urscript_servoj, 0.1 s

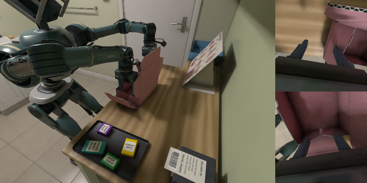R joints 111 19 -112 95 109 -75 -3, 452 -50 77, 1 -1 -100, 95 -31 1, 68. L joints 98 38 -89 85 94 -93 30, 531 192 126, 6 -1 -100, -31 -95 -1, 74. Torso joints 284. Base. Camera 643 -589 509, -20 77 -61, 97 23 -2
servoj([1.9349, 0.3371, -1.9528, 1.6596, 1.8967, -1.3031, -0.0458]) # right
rq_move(98) # right
servoj([1.7188, 0.6601, -1.5593, 1.4901, 1.6419, -1.6285, 0.5214]) # left
rq_move(83) # left
set_torso([0.284])
set_base([0.000, 0.000, 0.0000])

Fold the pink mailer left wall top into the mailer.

servoj([1.9214, 0.3351, -1.9626, 1.6591, 1.8883, -1.2920, -0.0452]) # right
rq_move(96) # right
servoj([1.6865, 0.6855, -1.5478, 1.6257, 1.5560, -1.5074, 0.6326]) # left
set_base([0.000, 0.000, -0.0003])
